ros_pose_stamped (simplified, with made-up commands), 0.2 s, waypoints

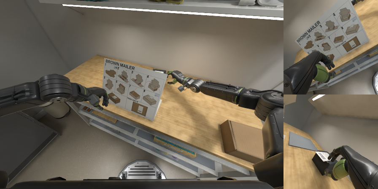R 672 -202 959, 49 39 -78, 71 35 62, 31, tips 15 24 125, 23 70 125, 6 70 125, -10 40 66, -21 39 60. L 374 192 1037, -5 2 -100, -94 34 6, 11, tips 15 -34 125, 23 -60 125, 6 -60 125, -10 -40 66, -22 -39 59. Base. Head 0 48. Camera 102 0 1424, 67 0 -74, 0 -100 0
right_pose: {position: {x: 0.6716, y: -0.2022, z: 0.9595}, orientation: {x: 0.481, y: 0.812, z: 0.309, w: 0.120}}
right_gripper: {position: 0.0310}
right_thumb: {thumb_x: 0.0152, thumb_y: 0.0237, thumb_z: 0.1246}
right_index: {index_x: 0.0235, index_y: 0.0699, index_z: 0.1252}
right_middle: {middle_x: 0.0064, middle_y: 0.0695, middle_z: 0.1249}
right_ring: {ring_x: -0.0098, ring_y: 0.0404, ring_z: 0.0663}
right_little: {little_x: -0.0210, little_y: 0.0395, little_z: 0.0600}
left_pose: {position: {x: 0.3737, y: 0.1918, z: 1.0372}, orientation: {x: 0.573, y: -0.819, z: -0.023, w: 0.017}}
left_gripper: {position: 0.0106}
left_thumb: {thumb_x: 0.0150, thumb_y: -0.0341, thumb_z: 0.1247}
left_index: {index_x: 0.0233, index_y: -0.0596, index_z: 0.1254}
left_middle: {middle_x: 0.0063, middle_y: -0.0598, middle_z: 0.1253}
left_ring: {ring_x: -0.0100, ring_y: -0.0401, ring_z: 0.0658}
left_little: {little_x: -0.0216, little_y: -0.0388, little_z: 0.0592}
base: {forward: 0.0000, left: 0.0000, turn_left: 0.000}
head: {pan: -0.002, tilt: 0.837}

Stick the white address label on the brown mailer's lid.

right_pose: {position: {x: 0.6760, y: -0.1874, z: 0.9537}, orientation: {x: 0.478, y: 0.786, z: 0.366, w: 0.140}}
right_gripper: {position: 0.0313}
right_thumb: {thumb_x: 0.0153, thumb_y: 0.0234, thumb_z: 0.1247}
right_index: {index_x: 0.0237, index_y: 0.0706, index_z: 0.1254}
right_middle: {middle_x: 0.0064, middle_y: 0.0696, middle_z: 0.1249}
right_ring: {ring_x: -0.0099, ring_y: 0.0405, ring_z: 0.0662}
right_little: {little_x: -0.0207, little_y: 0.0395, little_z: 0.0601}
left_pose: {position: {x: 0.3742, y: 0.1920, z: 1.0371}, orientation: {x: 0.573, y: -0.819, z: -0.023, w: 0.018}}
left_thumb: {thumb_x: 0.0150, thumb_y: -0.0342, thumb_z: 0.1246}
left_index: {index_x: 0.0232, index_y: -0.0595, index_z: 0.1253}
left_middle: {middle_x: 0.0063, middle_y: -0.0600, middle_z: 0.1254}
left_ring: {ring_x: -0.0101, ring_y: -0.0401, ring_z: 0.0660}
left_little: {little_x: -0.0211, little_y: -0.0388, little_z: 0.0600}
base: {forward: -0.0001, left: -0.0002, turn_left: 0.000}
